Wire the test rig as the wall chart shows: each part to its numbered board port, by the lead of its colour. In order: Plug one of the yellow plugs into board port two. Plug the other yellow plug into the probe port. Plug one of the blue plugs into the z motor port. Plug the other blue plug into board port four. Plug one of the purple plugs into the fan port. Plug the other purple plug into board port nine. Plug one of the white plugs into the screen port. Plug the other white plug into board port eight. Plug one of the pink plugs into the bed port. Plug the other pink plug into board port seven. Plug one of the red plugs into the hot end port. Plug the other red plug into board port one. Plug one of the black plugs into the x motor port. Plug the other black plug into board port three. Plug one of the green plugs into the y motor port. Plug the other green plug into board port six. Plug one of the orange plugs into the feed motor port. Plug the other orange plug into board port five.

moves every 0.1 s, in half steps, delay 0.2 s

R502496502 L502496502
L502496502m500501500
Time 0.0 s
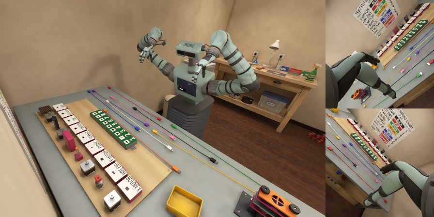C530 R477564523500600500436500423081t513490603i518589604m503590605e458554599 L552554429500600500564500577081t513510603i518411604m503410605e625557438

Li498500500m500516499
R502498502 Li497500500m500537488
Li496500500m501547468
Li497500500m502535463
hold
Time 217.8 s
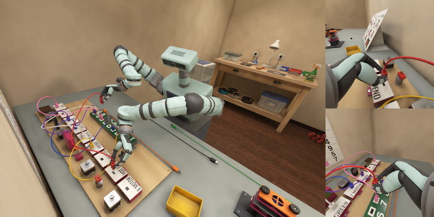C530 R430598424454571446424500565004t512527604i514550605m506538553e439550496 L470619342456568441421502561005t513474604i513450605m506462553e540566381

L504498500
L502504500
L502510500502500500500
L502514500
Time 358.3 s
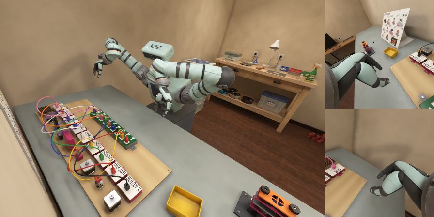C530 R402585479476593472424500565018t512518605i513560605m506537562e409547546 L508585387476593472425500566018t513482605i513439606m505463562e574543408

hold
hold
hold
hold
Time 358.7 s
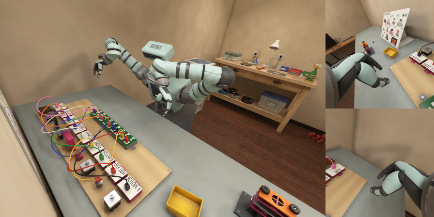C530 R402585479476593472424500565018t512518605i513560605m506537562e409547546 L508585387476593472425500566018t513482605i513439606m505463562e574543408

done
